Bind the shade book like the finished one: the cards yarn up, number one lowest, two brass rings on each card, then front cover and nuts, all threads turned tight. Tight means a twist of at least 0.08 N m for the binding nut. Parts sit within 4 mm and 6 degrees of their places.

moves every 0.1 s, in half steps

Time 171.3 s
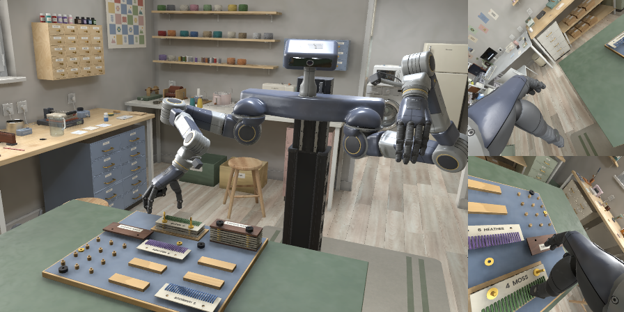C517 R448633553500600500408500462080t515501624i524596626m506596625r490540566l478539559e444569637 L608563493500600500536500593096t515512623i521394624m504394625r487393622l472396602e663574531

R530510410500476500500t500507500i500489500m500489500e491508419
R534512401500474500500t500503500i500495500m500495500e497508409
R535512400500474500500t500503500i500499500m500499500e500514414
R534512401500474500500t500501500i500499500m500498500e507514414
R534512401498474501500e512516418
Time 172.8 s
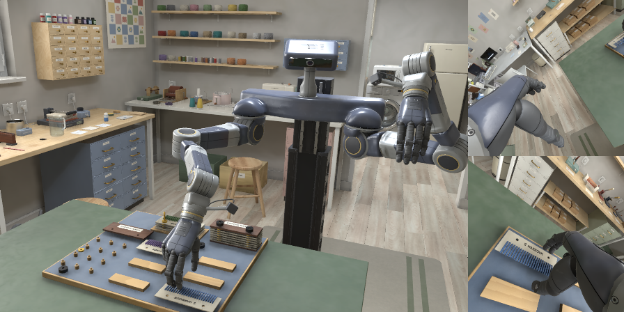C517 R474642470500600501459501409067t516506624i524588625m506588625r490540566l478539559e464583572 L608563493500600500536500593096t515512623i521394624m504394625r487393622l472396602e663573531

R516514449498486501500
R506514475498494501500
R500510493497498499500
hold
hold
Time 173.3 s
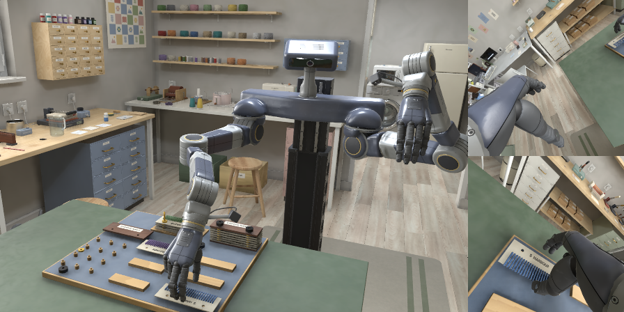C517 R476644464500600500463500407067t516506624i524588625m506588625r490540566l478539559e470587566 L608563493500600500536500593096t515512623i521394624m504394625r487393622l472396602e663573531

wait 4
R498500504
hold
hold
hold
R499512503 Le503494501
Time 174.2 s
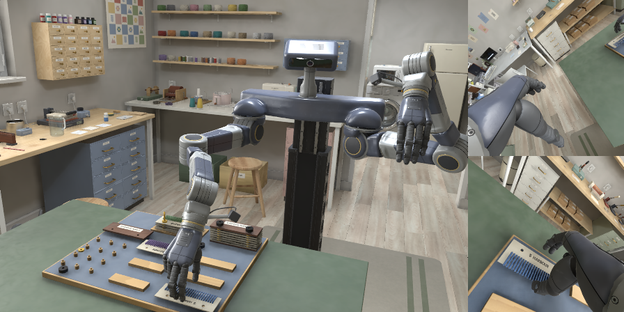C517 R476644464500600500463500407067t516506624i524588625m506588625r490540566l478539559e470587566 L608563493500600500536500593096t515512623i521394624m504394625r487393622l472396602e663573531

R501524502
R502528503
R500526504
R499516503
R499510503
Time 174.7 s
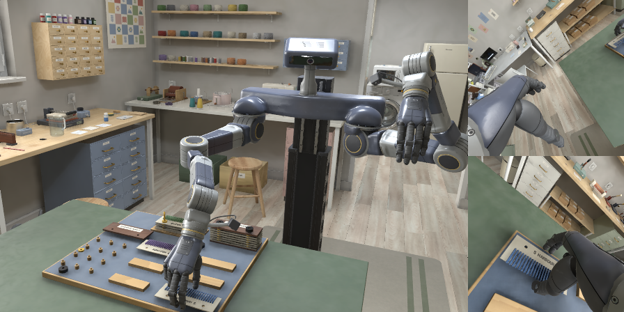C517 R476650464500600500463500407067t516506624i524588625m506588625r490540566l478539559e471589566 L608563493500600500536500593096t515512623i521394624m504394625r487393622l472396602e664573531

R499504503
R499502503
Rt499505500i500496500m500496500
Rt499506500i500495500m500495500
Ri500495500m500495500
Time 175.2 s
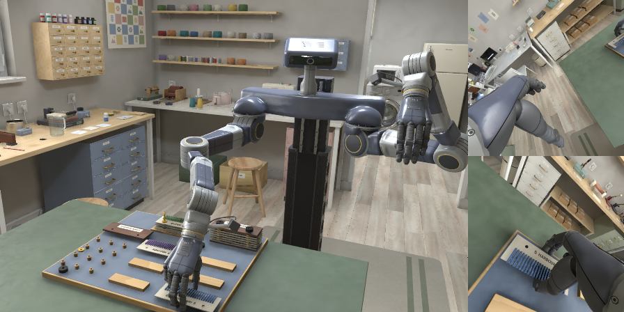C517 R476651464500600500463500407059t515511624i524584625m506584625r490540566l478539559e471589566 L608563493500600500536500593096t515512623i521394624m504394625r487393622l472396602e664573531

Rt500504500i500495500m500495500
Ri500498500m500498500
Rt501507500i500497500m500497500r500500497l501500498
Ri500498500
Rt500508500i500497500m500497500r500500497l501500497
Ri500496500r500500497
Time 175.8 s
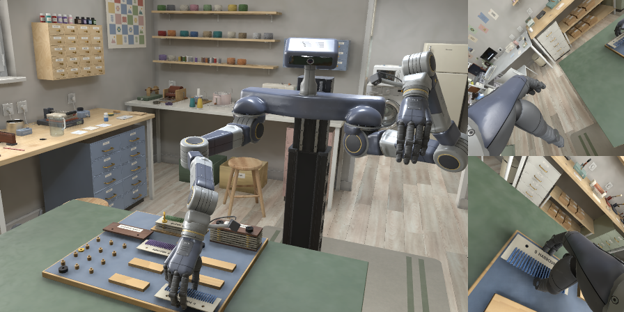C517 R476651464500600500463500407055t515513624i524582625m506582625r490540563l479539557e471589566 L608563493500600500536500593096t515512623i521394624m504394625r487393622l472396602e664573531

Rm500496499l500500498
Rr500500497l500500498
R499500503
R499494503r500501497l500501498
R499486503
R500480507
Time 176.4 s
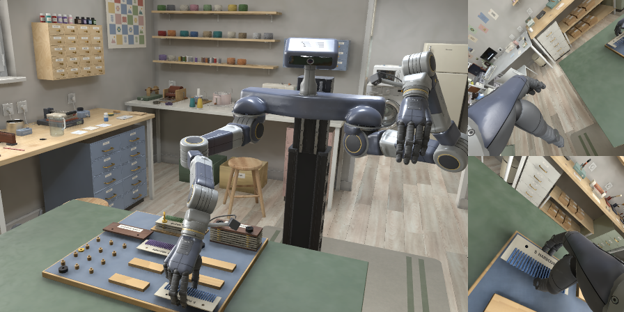C517 R476649464500600500463500407054t515512625i524582626m506582625r490541558l479540553e471588566 L608563493500600500536500593096t515512623i521394624m504394625r487393622l472396602e664573531

R498478515r499501499l500501499
R490480541
R480482568e443478548
R476484589e432472569
R475484599
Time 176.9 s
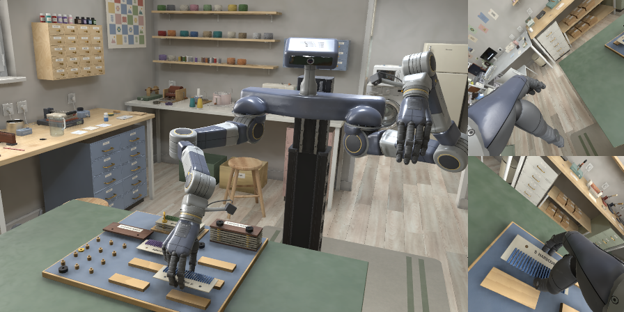C517 R473643477500600499463499407054t515512625i524582626m506582625r490542558l478541552e459583577 L608563493500600500536500593096t515512623i521394624m504394625r487393622l472396602e664573531

R474486604
R475484602
R475486602e456482589
R475486602e465476589
R476486603
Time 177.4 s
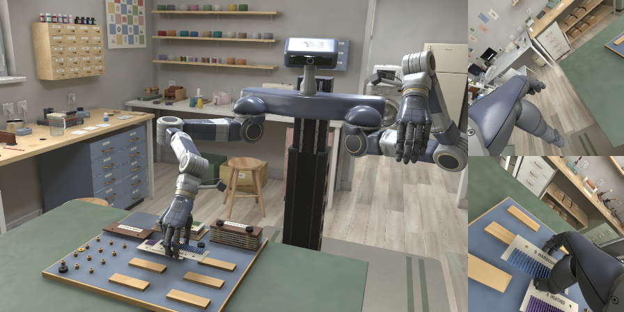C517 R466639505500600499463499407054t515512625i524582626m506582625r490542558l478541552e445579603 L608563493500600500536500593096t515512623i521394624m504394625r487393622l472396602e664573531

R476486603
R475484602
R474486600e493478602
R475486599
R478488595
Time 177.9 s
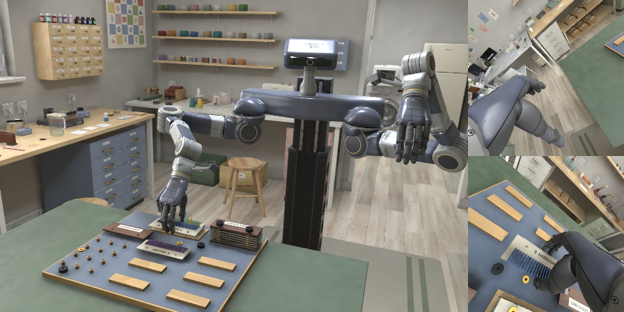C517 R459635532500600499463499407054t515512625i524582626m506582625r490542558l478541552e442575631 L608563493500600500536500593096t515512623i521394624m504394625r487393622l472396602e663573531

R482490576
R489494551
R496498524
hold
R500502500
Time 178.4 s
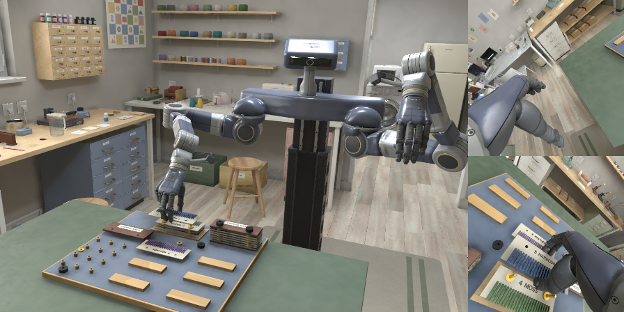C517 R457633544500600500463500407054t515512625i524582626m506582625r490542558l478541552e444575645 L608563493500600500536500593096t515512623i521394624m504394625r487393622l472396602e663573531

hold
R500502504
R503502517e503492510
R506504529e507492524
R509506546e514492543
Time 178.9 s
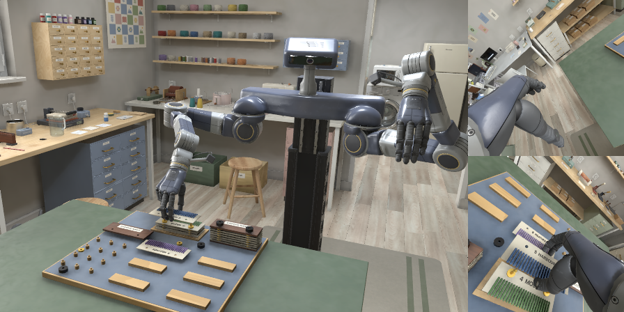C517 R457633547500600500463500407054t515512625i524582626m506582625r490542558l478541552e445574648 L608563493500600500536500593096t515512623i521394624m504394625r487393622l472396602e664573531

R512506558
R510504552
R508504537
R504508519
R501512506
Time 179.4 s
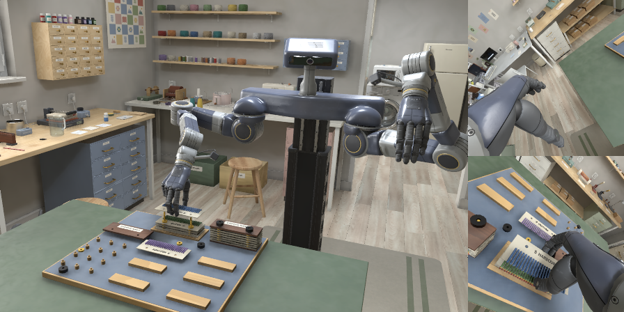C517 R459634558500600500463500407054t515512625i524582626m506582625r490542558l478541552e450575659 L608563493500600500536500593096t515512623i521394624m504394625r487393622l472396602e663573531

R501512502
R501510502
R500506500
R502504499
R503504501
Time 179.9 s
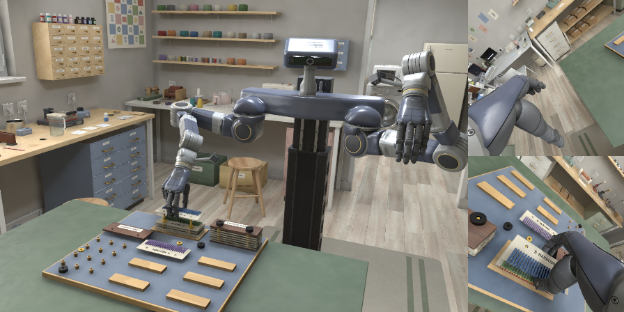C517 R459636558500600500463500407054t515512625i524582626m506582625r490542558l478541552e449576658 L608563493500600500536500593096t515512623i521394624m504394625r487393622l472396602e663573531

hold
R500504504
hold
R499504503
R498504501
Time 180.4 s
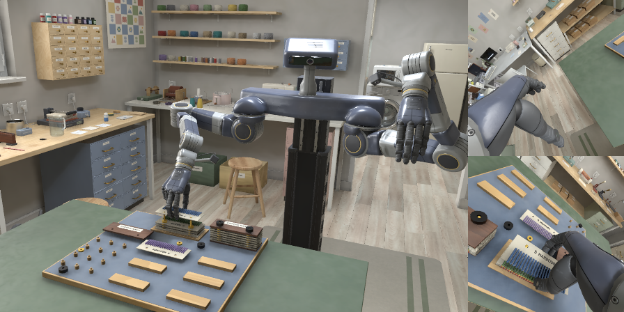C517 R459637558500600500463500407054t515512625i524582626m506582625r490542558l478541552e449577659 L608563493500600500536500593096t515512623i521394624m504394625r487393622l472396602e663573531

R500504500
R501506502
hold
R501502502
Rt501508499i499496500m501497500
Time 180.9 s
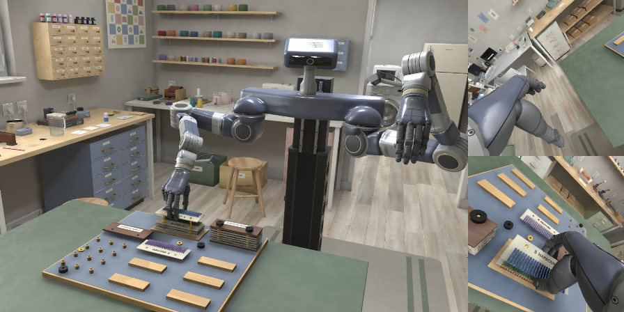C517 R459638558500600500463500407054t515512625i524582626m506582625r490542558l478541552e449577659 L608563493500600500536500593096t515512623i521394624m504394625r487393622l472396602e663573531

hold
R501502502
R501506502
R501510502
hold
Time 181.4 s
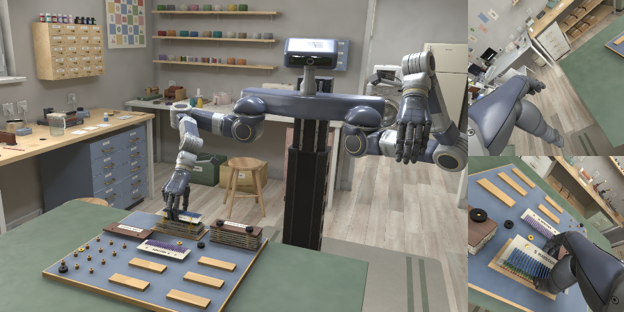C517 R459639558500600500463500407054t515513624i524582626m507582625r490542558l478541552e449578659 L608563493500600500536500593096t515512623i521394624m504394625r487393622l472396602e663573531

R500504500
hold
R503502501
R504502502
hold
R500502504
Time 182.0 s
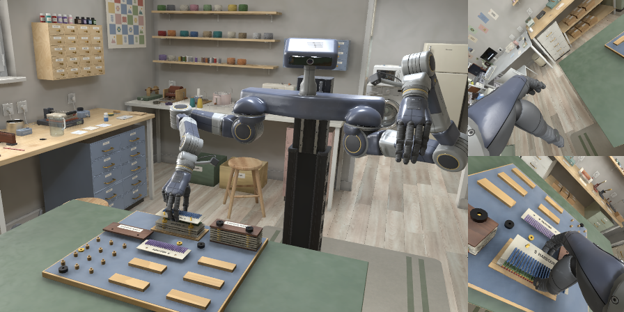C517 R459639558500600500463500407054t515513624i523582626m507582625r490542558l478541552e449578658 L608563493500600500536500593096t515512623i521394624m504394625r487393622l472396602e663573531

R500502504
R499502503e500492500
Re499488498
R498502501
R500504500
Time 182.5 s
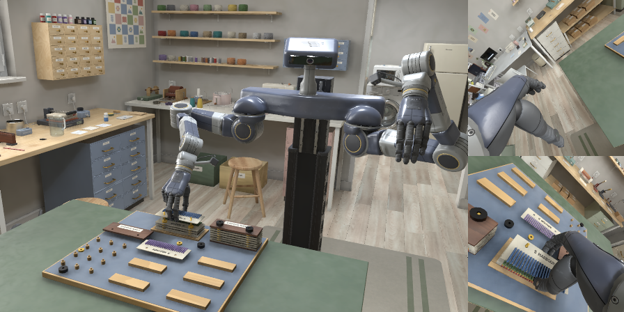C517 R459639558500600500463500407054t515513624i523582626m507582626r490542558l478541552e449577659 L608563493500600500536500593096t515512623i521394624m504394625r487393622l472396602e664573531

hold
R501504502
R501504502
hold
hold
hold
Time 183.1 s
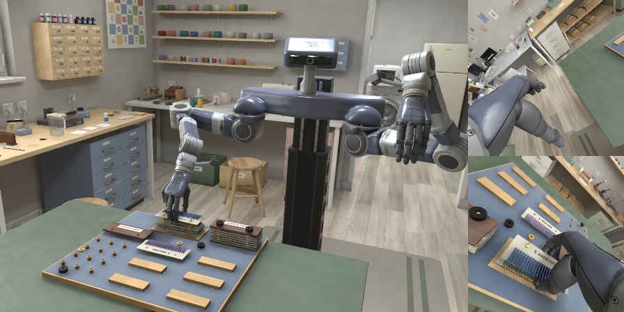C517 R459640558500600500463500407054t515513624i523582626m507582626r490542558l478541552e449578658 L608563493500600500536500593096t515512623i521394624m504394625r487393622l472396602e664573531

hold
R503502501m499496499
hold
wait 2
R501508502
R501516502
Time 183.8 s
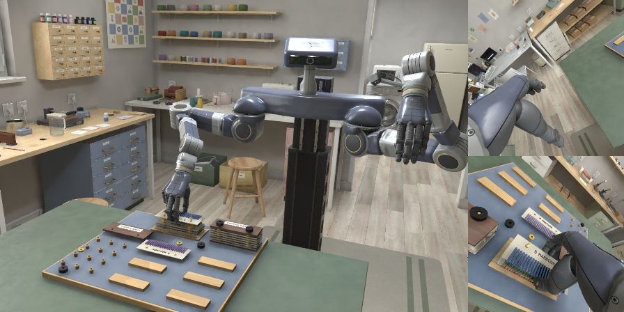C517 R459641558500600500463500407054t515513624i523582626m506582625r490542558l478541552e449578658 L608563493500600500536500593096t515512623i521394624m504394625r487393622l472396602e664573531

R501520502
R501518502t500505500i500497500m500497500
R501512502t500502500i500499500m500499500
R501506502t500499500i500501500m500501500
Rt500498500i500502500m500502500
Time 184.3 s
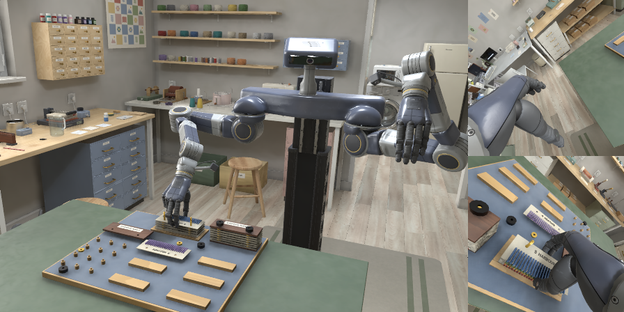C517 R459644558500600500463500407056t515512624i524582626m506582625r490542558l478541552e449581658 L608563493500600500536500593096t515512623i521394624m504394625r487393622l472396602e664573531

Rt500497500i500504500m500504500
Rt500496500i500505500m500505500
Rt500496500i500503500m500503500r500500502l500498502
Rl500499504
Rr500499506
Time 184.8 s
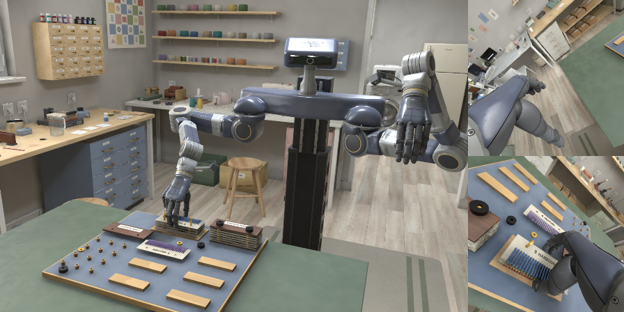C517 R459644558500600500463500407065t515507624i524587626m506587625r490542559l478540554e449581658 L608563493500600500536500593096t515512623i521394624m504394625r487393622l472396602e664573531

Rl501500502
Rr500499505l500500502
hold
Rl500500502
R501498502t500499500i500501500m500501500r500500501
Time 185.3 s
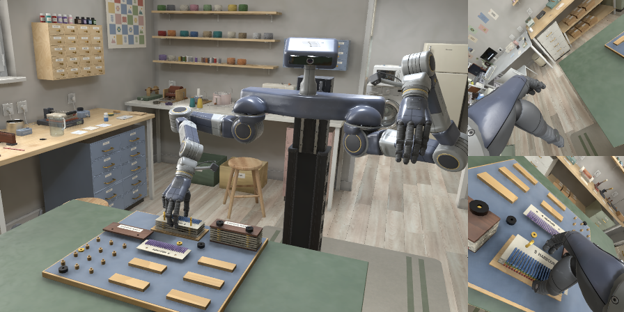C517 R459644558500600500463500407066t515507624i524587626m506587625r490540565l478540558e449581658 L608563493500600500536500593096t515512623i521394624m504394625r487393622l472396602e664573531

R501478502
R501458502l501500501
R501450502e503458498
R501452502l501499501e504458500
R501472502
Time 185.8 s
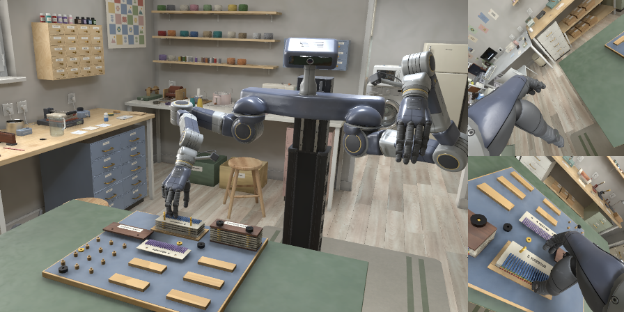C517 R459633558500600500463500407067t515506624i524588626m506588625r490540566l479540559e450573659 L608563493500600500536500593096t515512623i521394624m504394625r487393622l472396602e663573531

R501492502
hold
R501502502
hold
Rt500498500i499503500m500495499
Rt500493500i497509500m499478490
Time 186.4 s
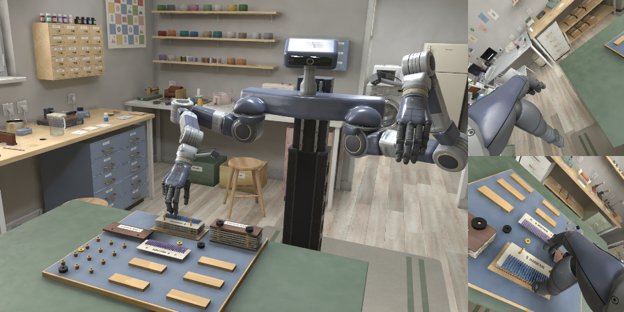C517 R460632558500600500463500407067t515505624i523590626m506585625r490540566l479539560e450573659 L608563493500600500536500593096t515512623i521394624m504394625r487393622l472396602e663573531

Rt500487500i494513500m499463472
Rt500485499i494512499m500463459
Rt500489499i494509498m501478461
Ri497504498
Rm501499491
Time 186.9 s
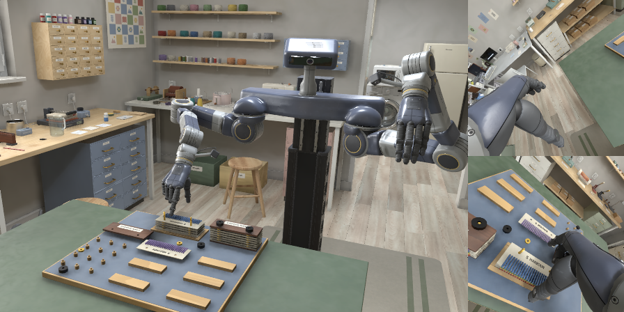C517 R460632558500600500463500407070t515489623i515605624m506543576r490540566l479539560e450573659 L608563493500600500536500593096t515512623i521394624m504394625r487393622l472396602e663573531

Rt500499500m500500497
hold
hold
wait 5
R501508490500486500500t500502501i500494502
R501516478500472500500t500510502i500483500
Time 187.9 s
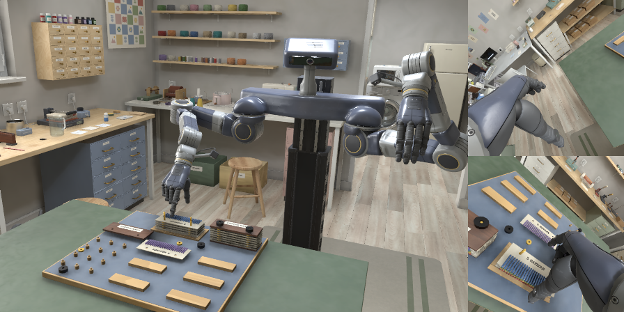C517 R460633556500600500470500405069t515489623i515602624m506543575r490540566l479539560e449573658 L608563493500600500536500593096t515512623i521394624m504394625r487393622l472396602e663573531

R501520474500466500500t500511501i500482496
R502520473498464501500t500513501i500487492
R502520473498464501500i501488484e489516474
R503520475500462500500i501489487e488518472
R502520473500462500500t500501497i501490491e488524472
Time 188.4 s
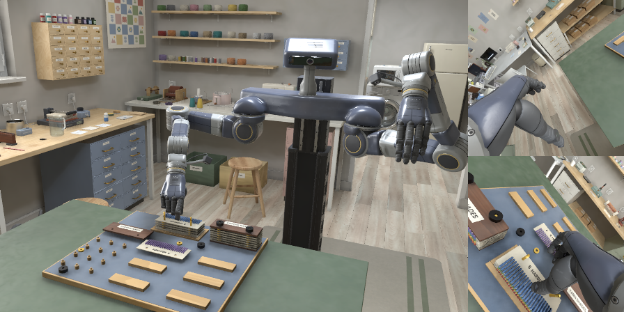C517 R460638548500600500504500400041t515504625i516576608m506543575r490540566l479539560e446579652 L608563493500600500536500593096t515512623i521394624m504394625r487393622l472396602e663573531

R502520473500462500500t500504493i501491498
R502520473498462501500t500510486i500495500
R502520473498462501500t501511483i501495500
R502520473500462500500t501510488
R502520473500464500500t501509494
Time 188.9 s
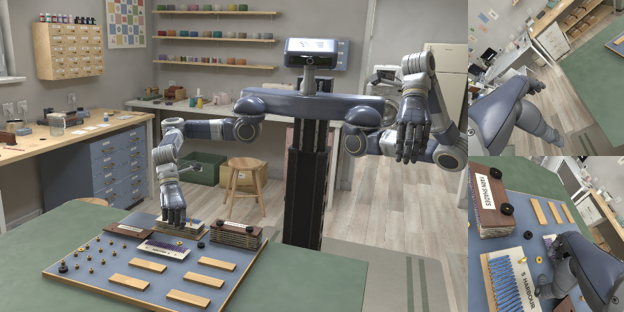C517 R460644540501600500539500408024t516517607i517568608m506543575r490540566l479539560e444589642 L608563493500600500536500593096t515512623i521394624m504394625r487393622l472396602e664573531

R502522473498464501500t501510498i500499500e495522452
R503522475498464501500t500501499i500498499m500500499e496520451
R502520480500470500500t500499500i500499500e498514457
R501520486500478500500t501502500
R500512493t501504500m500500501
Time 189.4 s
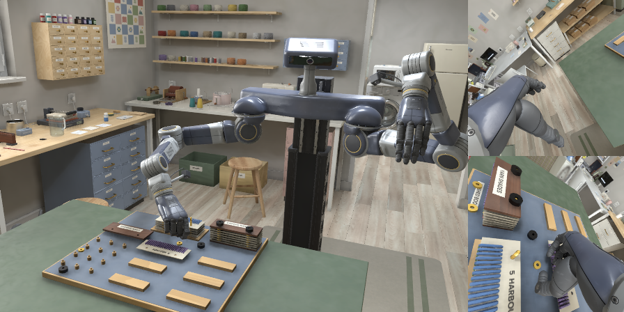C517 R461649534501600500562500422017t517523607i518567607m506543574r490540566l479539560e443595630 L608563493500600500536500593096t515512623i521394624m504394625r487393622l472396602e664573531

R502504499t501505500m500500501
Rt500501499i500498499m501500500
Rt500501500i499500500m500501500
R501504502t500501500i500498500m500500499l500500499
R504516507i500501501m499500500l500501500
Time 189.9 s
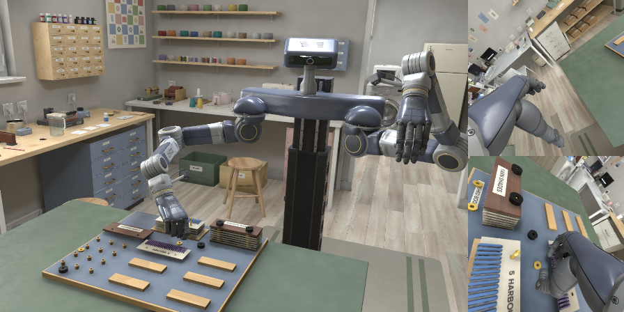C517 R461650534500600500562500421013t517527606i517566607m506544574r490540566l479539559e443595630 L608563493500600500536500593096t515512623i521394624m504394625r487393622l472396602e664573531

R508530509l500501500
R506530506m500500501l500500501
R502524503
R501522502
R501518502
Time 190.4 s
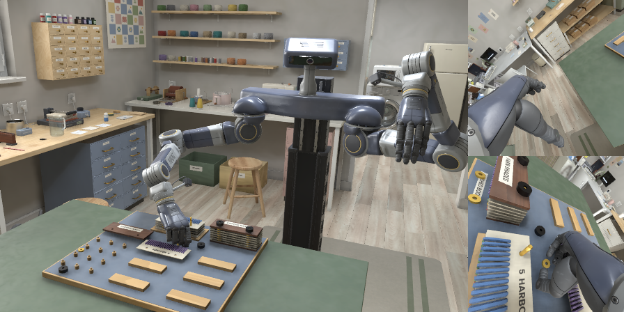C517 R462657535501600500562499421013t517527606i518567608m506543574r490540566l478539560e444599631 L608563493500600500536500593096t515512623i521394624m504394625r487393622l472396602e664573531

R501510502
hold
R499508503501498502500t500504500i500496500
Rt500505500
Ri500496501
R499506503500500500500i500496501
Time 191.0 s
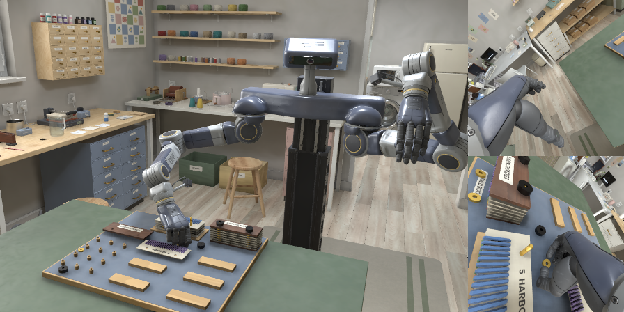C517 R462657535500600500562500422008t517531606i518564607m506543574r490540566l478539560e444599630 L608563493500600500536500593096t515512623i521394624m504394625r487393622l472396602e664573531

hold
Rt500502501i500496501
Rt500502500i500496500
Rt500500499i500498499m500500499l501500499
R500508504t501504497i501495497m500500497r500500498l501500498
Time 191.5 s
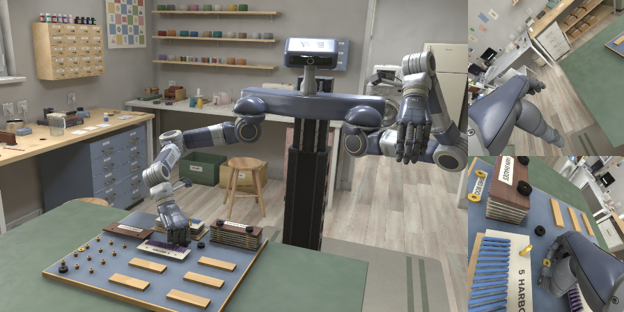C517 R462657535500600499562499422005t517532606i518561607m506543574r490540566l479539560e444600630 L608563493500600500536500593096t515512623i521394624m504394625r487393622l472396602e664573531

Rt501509495i502491495r500500497l501500497
Rm500500497
Rt502511495i502490496m500500497r500500497l501500497
Rm500500497r500500497
Rm500500497l500500498
